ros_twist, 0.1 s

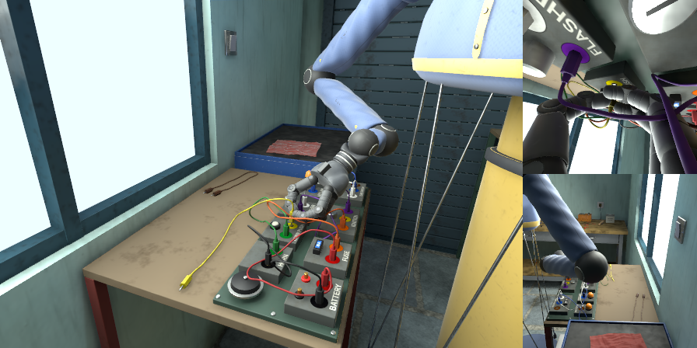R 441 -123 64, 72 22 -65, -40 90 -14, 0, tips 0 -10 159, 15 -1 157, -15 17 162. Base. Camera 600 581 453, -10 -93 -36, -99 10 1

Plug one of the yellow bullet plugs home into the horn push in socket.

twist: {linear: {x: 0.005, y: -0.002, z: -0.004}, angular: {x: 0.00, y: 0.00, z: 0.00}}
gripper: {position: 0.000}
thumb: {thumb_x: 0.000, thumb_y: 0.000, thumb_z: 0.000}
index: {index_x: 0.000, index_y: 0.000, index_z: 0.000}
middle: {middle_x: 0.000, middle_y: 0.000, middle_z: 0.000}
cmd_vel: {linear: {x: 0.000, y: 0.000}, angular: {z: 0.00}}
